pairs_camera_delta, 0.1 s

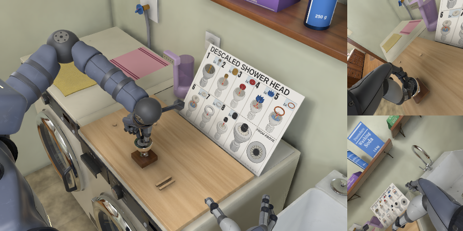R 132 177 743, -8 -56 82, 100 0 10, 96, tips 15 -12 123, 21 106 124, 4 106 125, -13 107 122, -28 104 102. L -98 72 1170, 0 77 64, 42 58 -69, 26, tips 15 -26 124, 24 -67 125, 7 -67 125, -10 -41 66, -21 -39 60. Camera 930, 0 -76 -64

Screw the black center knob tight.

R: position x=+1 y=+0 z=+0 | L: position x=+1 y=+0 z=+0 rotation rx=+0.0 ry=+0.1 rz=+0.0 grip=-1 thumb thumb_x=+0 thumb_y=-1 thumb_z=+0 middle middle_x=+0 middle_y=+0 middle_z=+0 ring ring_x=+0 ring_y=+0 ring_z=-1 little little_x=+0 little_y=+0 little_z=+0
